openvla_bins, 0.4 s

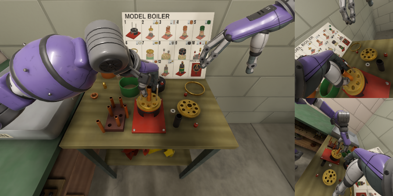R 216 -87 331, 0 67 74, -97 -19 18, 96, tips 15 -12 123, 21 106 124, 4 106 125, -13 107 122. L 5 -28 418, 3 63 77, -57 65 -51, 24, tips 16 -27 124, 24 -65 125, 7 -67 126, -10 -42 59. Base. Head 0 48. Camera 411, 0 -67 -74

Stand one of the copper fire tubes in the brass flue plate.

128 128 128 128 128 128 255 128 128 128 128 128 128 128 128 128 128 128 128 128 123 122 128 128 128 67 127 127 128 128 128 128 128 128 128 128 129 132 128 128 128 128 128
